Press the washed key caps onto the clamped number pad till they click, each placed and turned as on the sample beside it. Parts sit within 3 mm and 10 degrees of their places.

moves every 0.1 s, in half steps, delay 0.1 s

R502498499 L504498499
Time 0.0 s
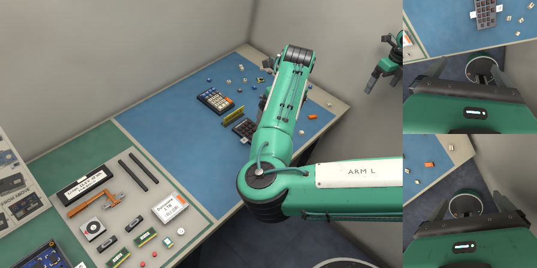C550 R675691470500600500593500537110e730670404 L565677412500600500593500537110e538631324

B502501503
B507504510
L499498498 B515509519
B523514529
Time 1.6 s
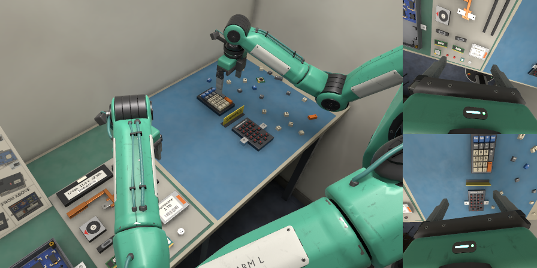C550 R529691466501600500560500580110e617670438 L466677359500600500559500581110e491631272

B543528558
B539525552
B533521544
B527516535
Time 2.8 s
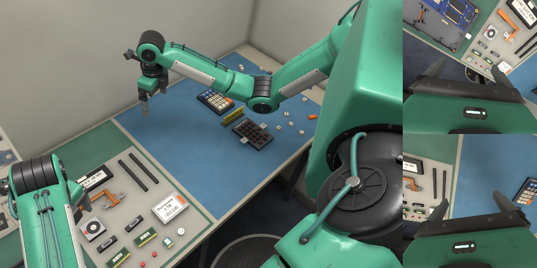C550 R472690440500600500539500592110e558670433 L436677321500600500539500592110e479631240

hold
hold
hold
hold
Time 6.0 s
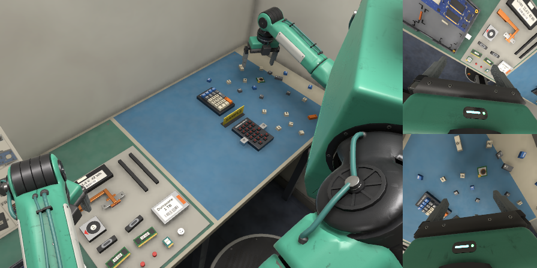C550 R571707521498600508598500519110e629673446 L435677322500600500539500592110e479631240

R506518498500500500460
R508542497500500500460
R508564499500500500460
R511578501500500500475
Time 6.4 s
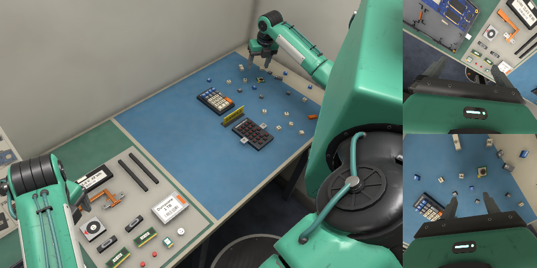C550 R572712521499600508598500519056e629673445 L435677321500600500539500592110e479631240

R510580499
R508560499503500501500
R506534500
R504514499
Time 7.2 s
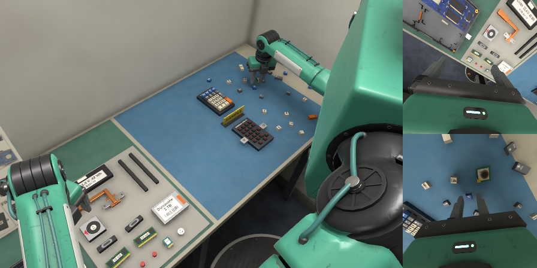C550 R574730522498600509598500519031e629675441 L435677321500600500539500592110e479631240

R498520501500496500500
R499526503500494500500
R498524501
R500518500500498500500
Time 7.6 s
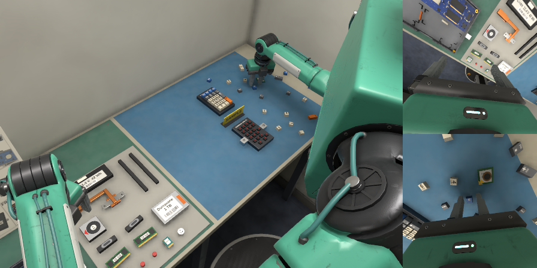C550 R573734522498600509598500522031e628675441 L435677322500600500539500592110e479631240

R500510500
R502504499
hold
hold
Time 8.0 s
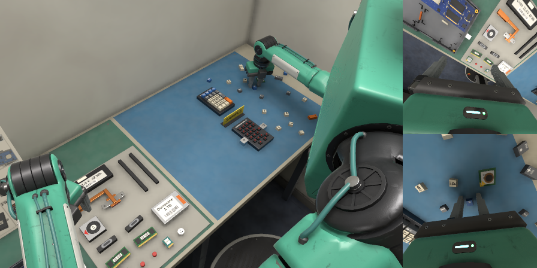C550 R573737522498600509597500522031e627675441 L435677322500600500539500592110e479631240

R501498497500500500469
hold
hold
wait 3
R502482499
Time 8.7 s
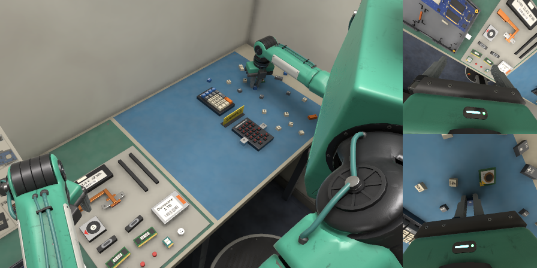C550 R573736522498600509597500522016e627675441 L435677321500600500539500592110e479631240

R501462497
R498438488500496500500
R493426473500490500500
R486432446500484500500
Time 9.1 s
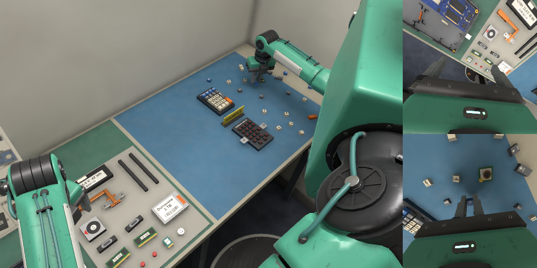C550 R572727521498600509597500524016e629675441 L435677322500600500539500592110e479631240

R482450420498478501500
R472472391498474501500
R467490374498472501500
R464500366500472500500
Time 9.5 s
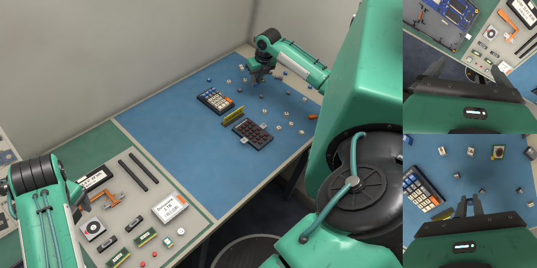C550 R568718502497600508592500540016e635675435 L435677321500600500539500592110e479631240

R466500366500470500500
R468504372498470501500
R469512382498472501500
R475526405498476501500
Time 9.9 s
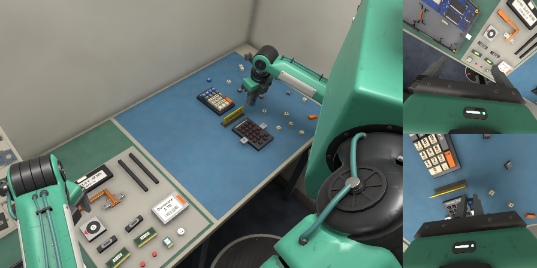C550 R560719474495600507581499559016e641677423 L435677321500600500539500592110e479631240

R484538432498480501500
R491536461499488503500
R496526482501494502500
R501514496500498500500
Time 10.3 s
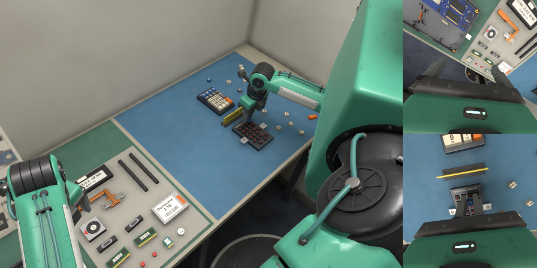C550 R557726462494600506573500568016e643677417 L435677321500600500539500592110e479631240

hold
hold
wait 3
R503498503
hold
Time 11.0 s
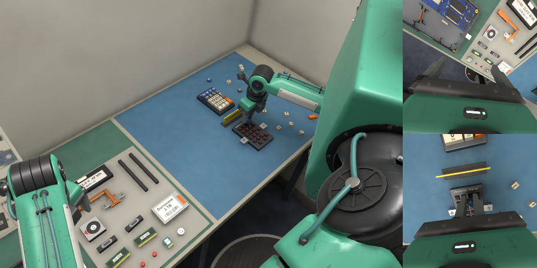C550 R557727461494600506573500569016e643677416 L435677321500600500539500592110e479631240

hold
hold
R499502503
R497502503
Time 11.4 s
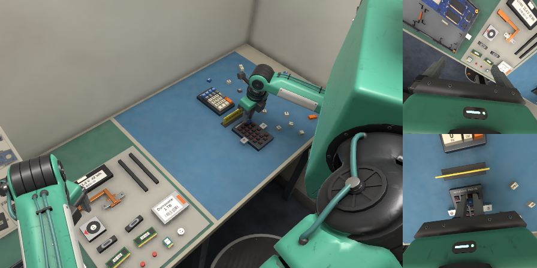C550 R557727462494600506573500569016e643677416 L435677321500600500539500592110e479631240

R497504505
R499506503
R501510502
R502512499
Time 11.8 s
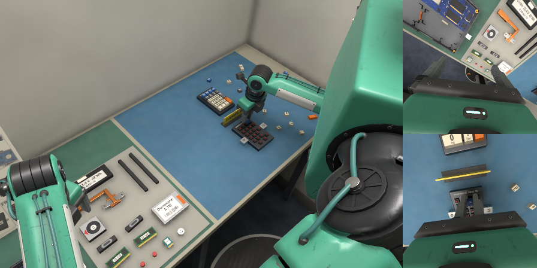C550 R556729463494600506573500569016e642677417 L435677321500600500539500592110e479631240

R502510499
R502508499500502500510
R502504499500502500506
hold
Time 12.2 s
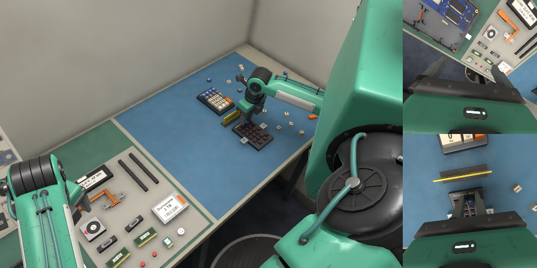C550 R556731463494600506573500568026e642677417 L435677321500600500539500592110e479631240

hold
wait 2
R503488501
R503476501501500502478
R502480499
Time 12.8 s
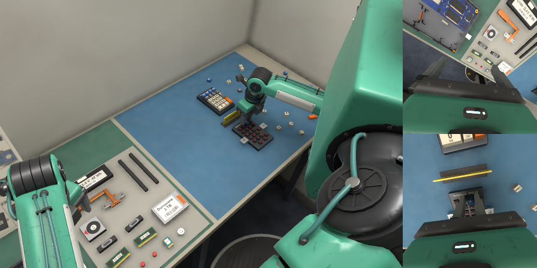C550 R556730463494600506573500568022e642677417 L435677321500600500539500592110e479631240

hold
hold
hold
R503506501
R503514501
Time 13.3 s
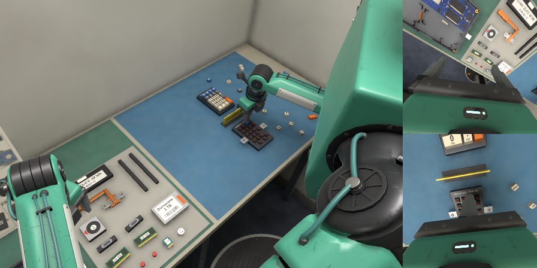C550 R556728463494600507573500568000e642677417 L435677321500600500539500592110e479631240

R502518499
R502518499
R502526499
R502532499
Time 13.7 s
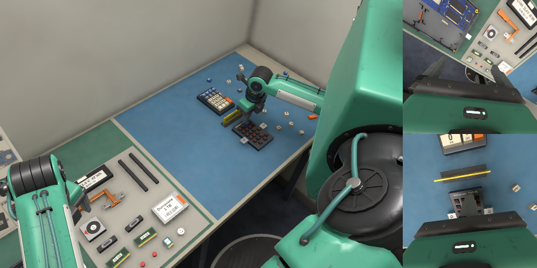C550 R556730463494600507573500568000e642677416 L435677321500600500539500592110e479631240

R502534499
hold
hold
hold
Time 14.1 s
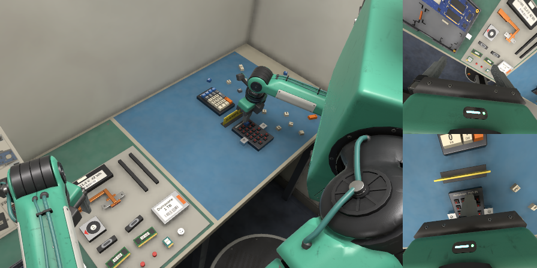C550 R556730463494600507573500568000e641677417 L435677321500600500539500592110e479631241

R502512499
R502494499
R502482499500500500500
R502472499
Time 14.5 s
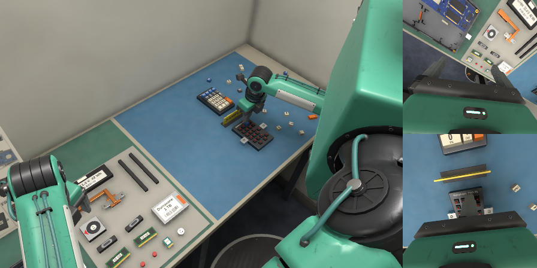C550 R556730463494600506573500568000e642678417 L435678321500600500539500592110e479632241

R503462508501502502500
R503458522501504502530
R502464550500508500500
R501476573500512500500
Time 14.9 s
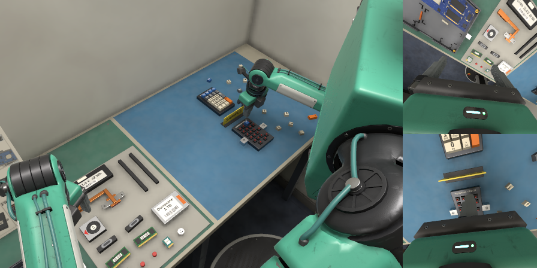C550 R556722465494600507574500567002e642677419 L435677321500600500539500592110e479631240

R500486597500514500500
R500494609500514500500
R501498618500514500500
R501500618500516500500
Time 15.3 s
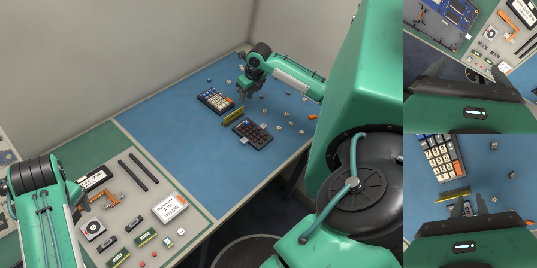C550 R556719484495600507580500560030e635677429 L435677321500600500539500592110e479631240

R501504611500516500500
R502512602502514499500
R502530582502512499500
R502544558502510499500
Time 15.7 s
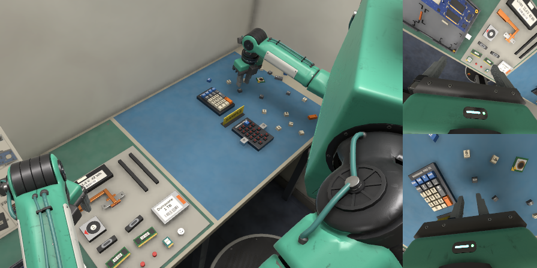C550 R556720508496600507586500550030e627675442 L435677322500600500539500592110e479631240

R502540533503506501500
R502528512
R503514501500502500500
hold
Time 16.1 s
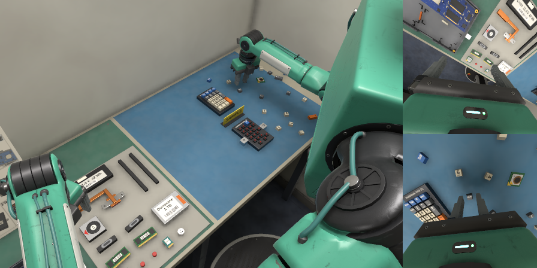C550 R556729517496600508589500546030e623675445 L435677322500600500539500592110e479631240

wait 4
R501498497
hold
R501500497
hold
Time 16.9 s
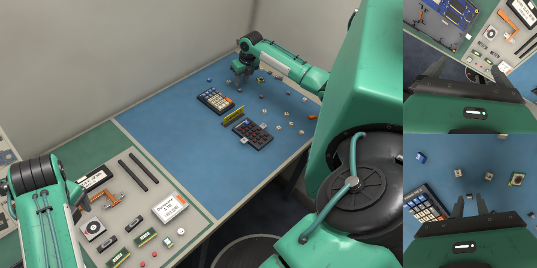C550 R556729517496600508589500545030e622675445 L435677321500600500539500592110e479631240

hold
R502508499500498500500
R502518499500496500500
R500524500
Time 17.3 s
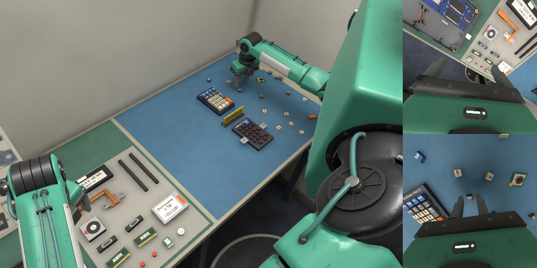C550 R556731517496600508589500546030e622675445 L435677321500600500539500592110e479631240

R499524498503498501500
R501518497
R502510499
hold
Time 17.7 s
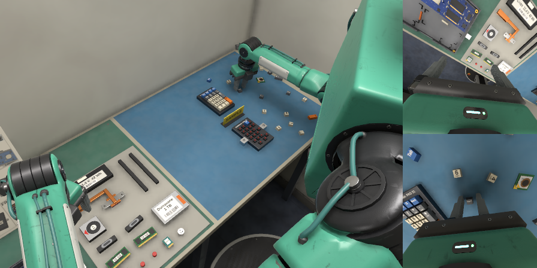C550 R555735517496600508588500547030e622675444 L435677322500600500539500592110e479631240

hold
R502498499500500500470
hold
hold
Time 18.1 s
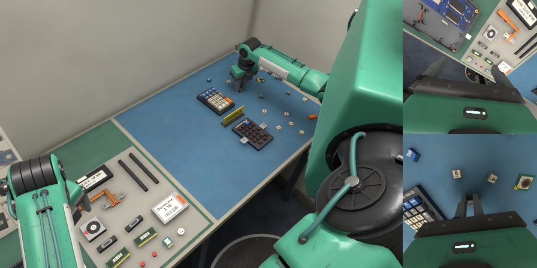C550 R556736517496600508588500547015e621675444 L435677321500600500539500592110e479631240

hold
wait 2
R501482497
R501462497
R501440489500498500500
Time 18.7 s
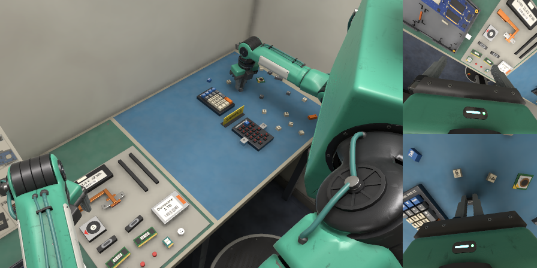C550 R555733516496600508588500547015e622675444 L435677322500600500539500592110e479631240

R501430477498496501500
R499436454498494501500
R498454429500490500500
R496476406500488500500
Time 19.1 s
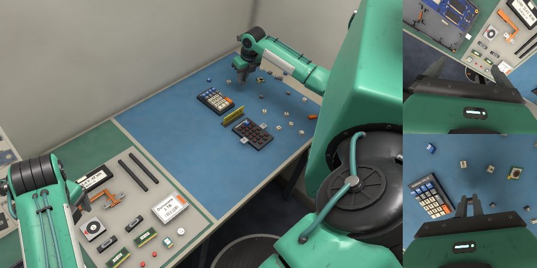C550 R555720510495600508586500551015e626675444 L435677322500600500539500592110e479631240

R496490392500488500500
R494498386498490501500
R494500386498490501500
R494500386500488500500
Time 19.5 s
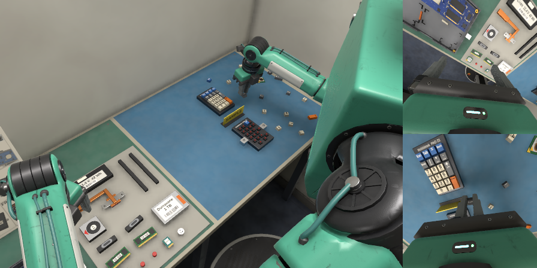C550 R554718487495600508582500558015e632677433 L435677321500600500539500592110e479631240

R496500386500488500500
R496504392498488501500
R496510400498488501500
R496524419500490500500
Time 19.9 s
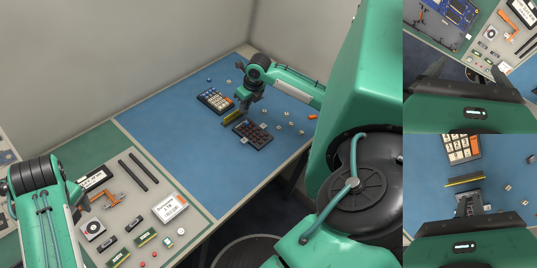C550 R553719463494600507576500565015e638678420 L435677321500600500539500592110e479631240

R498536442500492500500
R500534468
R502524487498498501500
R503512497
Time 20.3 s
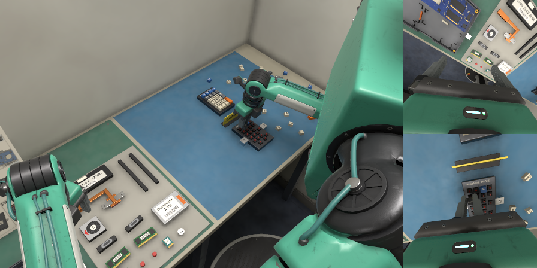C550 R552726453494600507573499568015e641678413 L435677321500600500539500592110e479631240

hold
R502498499
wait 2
R503502501
R503506501
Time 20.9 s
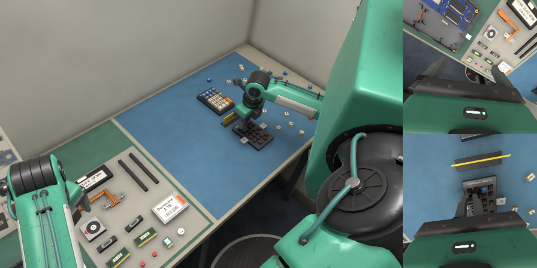C550 R552727452494600506573500568015e641678413 L435677321500600500539500592110e479631240

R502510499
R502514499
R502514499
R502510499500500500510
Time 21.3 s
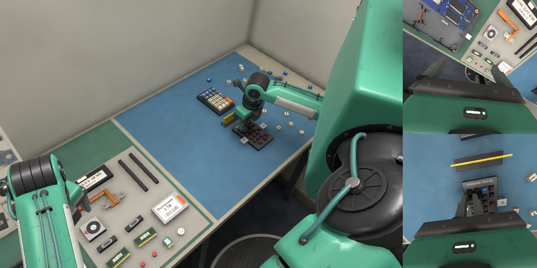C550 R552729452494600506573500568015e641678413 L435677321500600500539500592110e479631240

R502504499500500500508
hold
hold
hold
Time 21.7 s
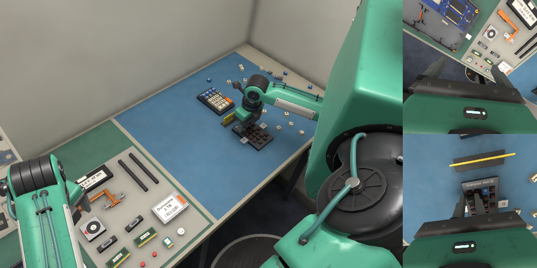C550 R552730452494600506573500568023e641678412 L435677321500600500539500592110e479631240

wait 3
R503498501
hold
hold
R503500501
hold
R503498501
R502490499
R502484499
R502486499
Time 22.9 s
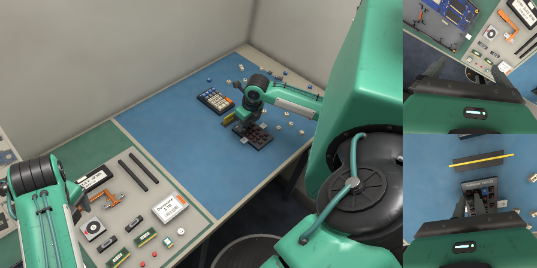C550 R552730453494600506573500568023e641678413 L435677321500600500539500592110e479631240

hold
hold
R503500501500500500478
hold
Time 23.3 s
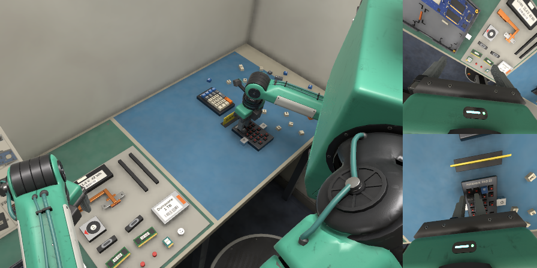C550 R552728452494600506573500568023e641678413 L435677321500600500539500592110e479631240

hold
hold
R500500500
R500504500
R502510499
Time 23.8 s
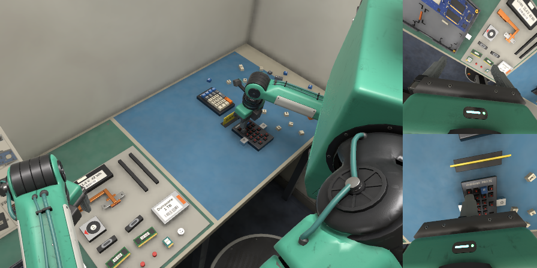C550 R552728453494600507573500568000e641678413 L435677321500600500539500592110e479631240

R502516499
R502520499
R502524499
R502530499
